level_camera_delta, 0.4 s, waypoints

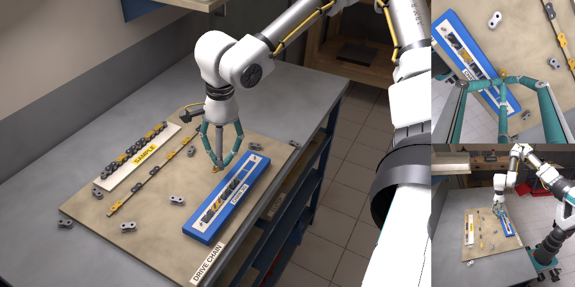R -3 621 648, 0 100 0, 10 0 100, 2, tips 0 -7 199, 8 4 199, -6 3 200. Base. Camera 694, -2 65 76, 100 3 0

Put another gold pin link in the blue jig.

R540500505500458500498t500502500i496498499m505497498 B500500500
